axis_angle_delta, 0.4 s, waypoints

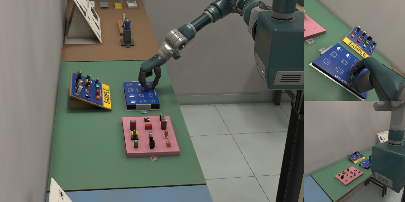R 455 -349 43, 2 2 -100, 99 10 2, 11, tips 16 33 124, 24 59 125, 6 59 125, -10 43 56, -22 42 51. Base. Camera 576 1558 954, -6 -89 -46, -100 6 3

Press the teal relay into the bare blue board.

position: -0.1 0.0 0.3; rotation: -0.27 0.77 -0.59 0.1; gripper: 2.0; thumb: 0.0 -0.5 0.0; index: 0.0 0.5 0.0; middle: 0.0 0.5 0.0; ring: 0.0 -0.1 0.0; little: 0.0 0.0 0.0
base: 0.0 0.0 0.0
